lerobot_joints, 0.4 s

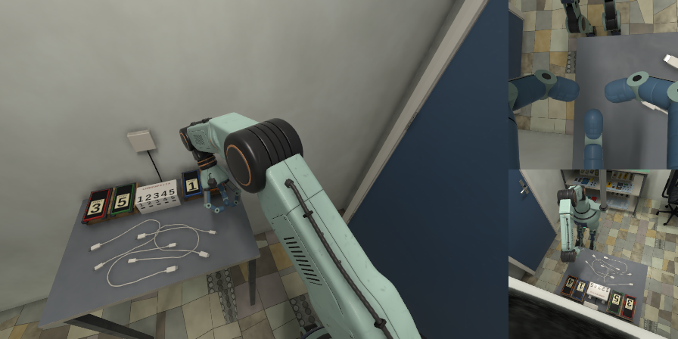R joints -18 46 67 -2 97 -38, 442 143 159, -58 -19 -79, 40 78 -48, 25, tips 0 -22 133, 17 10 132, -17 10 132. Torso joints 279. Base. Camera 50 184 713, 68 -23 -70, -32 -95 0
{"j1.pos": -17.7, "j2.pos": 45.8, "j3.pos": 67.1, "j4.pos": -2.4, "j5.pos": 97.3, "j6.pos": -37.9, "grip.pos": 18, "thumb_x.pos": 0.0, "thumb_y.pos": -22.0, "thumb_z.pos": 132.5, "index_x.pos": 17.1, "index_y.pos": 9.9, "index_z.pos": 132.4, "middle_x.pos": -16.9, "middle_y.pos": 9.9, "middle_z.pos": 132.3, "t1.pos": 279.5, "forward.pos": 0.0, "left.pos": 0.0, "turn_left.pos": 0.0}

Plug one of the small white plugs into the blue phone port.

{"j1.pos": -31.0, "j2.pos": 52.6, "j3.pos": 57.6, "j4.pos": -12.6, "j5.pos": 95.0, "j6.pos": -37.5, "grip.pos": 16, "thumb_x.pos": 0.0, "thumb_y.pos": -19.1, "thumb_z.pos": 131.9, "index_x.pos": 17.1, "index_y.pos": 9.5, "index_z.pos": 132.9, "middle_x.pos": -16.9, "middle_y.pos": 9.5, "middle_z.pos": 132.9, "t1.pos": 279.5, "forward.pos": 0.0, "left.pos": 0.0, "turn_left.pos": 0.0}
